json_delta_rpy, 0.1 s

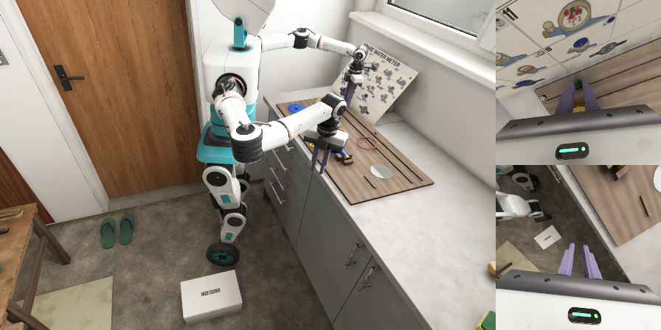R 381 -355 1025, 1 1 -100, 92 -38 0, 20. L 615 280 949, 0 0 -100, 13 -99 0, 20. Base. Camera 178 -1122 1719, -5 74 -67, 100 8 2

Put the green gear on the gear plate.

{"right": {"position": {"x": -0.7, "y": -0.2, "z": -0.3}, "rotation": {"roll": 0.0, "pitch": -0.2, "yaw": -0.1}}, "left": {"grip": 0.00}}
